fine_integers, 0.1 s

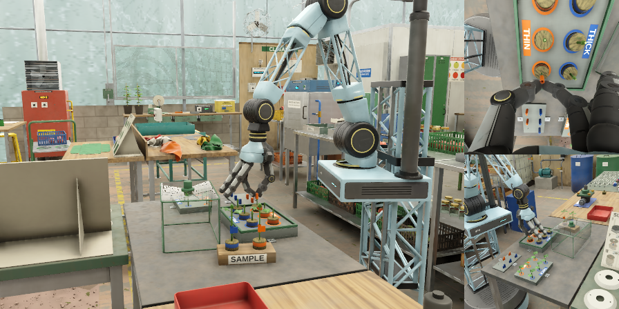R 451 166 97, 3 1 -100, 96 29 3, 0, tips 0 -11 175, 30 114 166, 0 10 177, -30 114 166. Base. Camera 549 1517 451, -1 -99 -16, -100 1 -1
45097,16554,9717,18647,25096,379,0,0,-1103,17485,3034,11431,16575,0,1004,17688,-3034,11431,16576,0,0,0

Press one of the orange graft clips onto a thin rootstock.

45101,16566,10105,18641,25099,382,59,0,49,16918,3034,11708,16351,0,-504,17014,-3034,11708,16350,14,0,-2
